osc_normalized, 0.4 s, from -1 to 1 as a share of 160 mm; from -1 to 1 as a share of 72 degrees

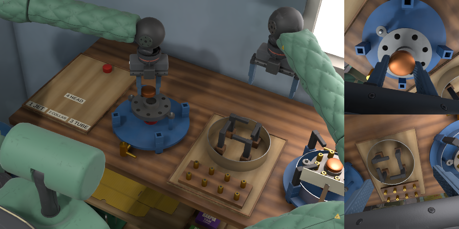R 678 -299 257, 0 0 -100, 0 -100 0, 110. L 593 50 154, 0 0 -100, 53 -85 0, 44. Camera -453 -546 1188, 65 32 -69, 47 -88 4

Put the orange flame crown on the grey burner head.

[-0.001, 0.004, 0.002, 0.000, 0.000, 0.000, -1.00, -0.005, -0.047, -0.060, 0.000, 0.000, 0.000, 0.37]
